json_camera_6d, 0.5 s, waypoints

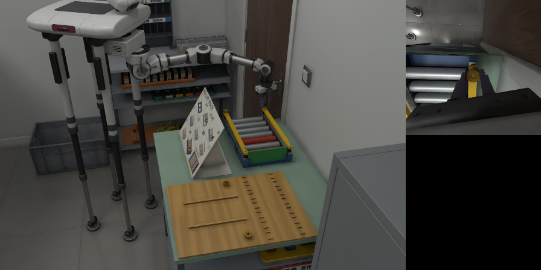R 346 -169 2207, 2 84 54, 90 -26 36, 27. Base. Camera 1169, -2 -84 -54
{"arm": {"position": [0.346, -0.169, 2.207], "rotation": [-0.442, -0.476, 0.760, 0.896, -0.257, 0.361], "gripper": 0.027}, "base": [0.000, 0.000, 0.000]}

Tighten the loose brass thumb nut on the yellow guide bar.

{"arm": {"position": [0.345, -0.169, 2.206], "rotation": [0.281, -0.520, 0.806, 0.959, 0.132, -0.249], "gripper": 0.017}, "base": [0.000, 0.000, 0.000]}
